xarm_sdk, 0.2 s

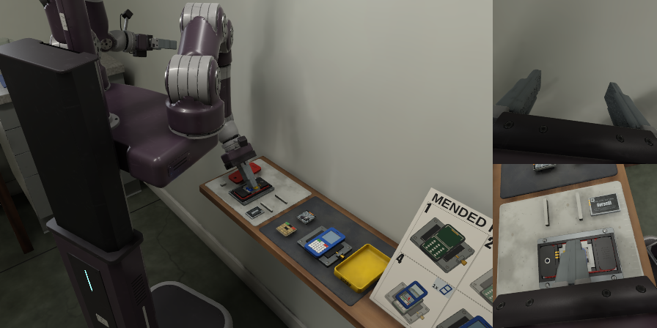R 292 -198 35, -19 -63 -75, -95 31 -2, 0. L 461 256 350, 90 -33 -29, -25 -93 26, 94. Base. Camera -582 -720 821, 70 43 -57, 52 -85 0
right.set_servo_cartesian([292.3, -198.5, 34.5, -178.8, -41.1, -109.0])
right.set_gripper_position(0)
left.set_servo_cartesian([461.1, 256.1, 349.9, 138.8, -67.0, 23.7])
left.set_gripper_position(850)
base.move(0.0, 0.0, 0.0)

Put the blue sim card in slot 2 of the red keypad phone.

right.set_servo_cartesian([288.8, -196.5, 31.8, -178.8, -41.0, -109.0])
base.move(0.1, 0.1, 0.0)
